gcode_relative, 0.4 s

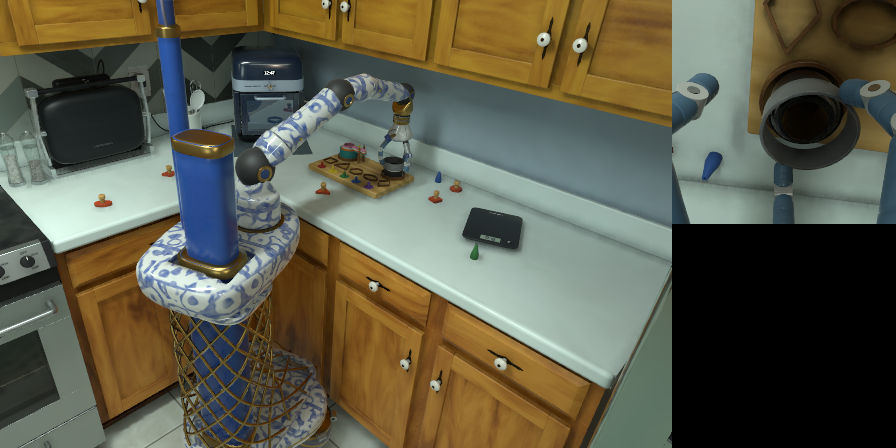R 619 -262 93, -1 -2 -100, 67 75 -2, 97, tips 0 -62 147, 46 28 147, -47 26 147. Base. Camera -1049 -700 795, 81 32 -50, 40 -92 4

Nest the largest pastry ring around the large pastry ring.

G91 G1 X0.6 Y0.0 Z-8.1 A0.0 B0.0 C0.0 S81.8
